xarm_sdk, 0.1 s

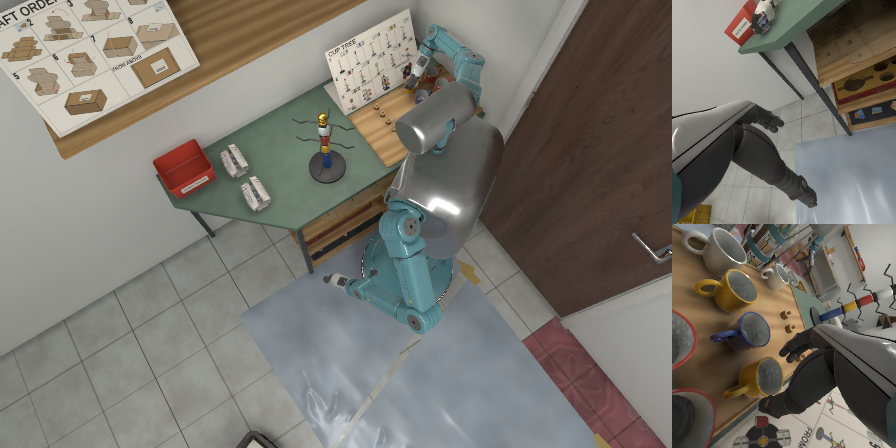R 314 -581 860, 26 0 -97, 1 100 0, 68, tips 15 5 124, 24 88 125, 7 88 125. L 189 360 734, 0 0 -100, -100 0 0, 96, tips 15 12 123, 21 -106 124, 4 -106 125. Base. Camera -52 740 2586, 19 -31 -93, -89 -46 -3
right.set_servo_cartesian([314.5, -581.3, 860.2, 180.0, 14.9, 179.7])
right.set_gripper_position(604)
right.move_thumb(15.0, 5.1, 124.1)
right.move_index(23.9, 88.4, 125.2)
right.move_middle(6.8, 88.3, 124.9)
left.set_servo_cartesian([189.1, 359.7, 734.0, 179.9, 0.0, -90.0])
left.set_gripper_position(850)
left.move_thumb(15.2, 12.0, 123.1)
left.move_index(21.2, -105.7, 124.2)
left.move_middle(4.1, -106.2, 125.3)
base.move(0.0, 0.0, 0.0)

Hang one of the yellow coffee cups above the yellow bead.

right.set_servo_cartesian([314.5, -581.3, 843.2, 180.0, 14.8, 179.7])
right.move_thumb(15.1, 4.9, 124.0)
right.move_index(23.8, 88.1, 125.1)
right.move_middle(6.8, 88.5, 124.9)
left.move_index(21.2, -105.6, 124.3)
left.move_middle(4.1, -106.1, 125.3)
base.move(0.0, -0.1, 0.0)
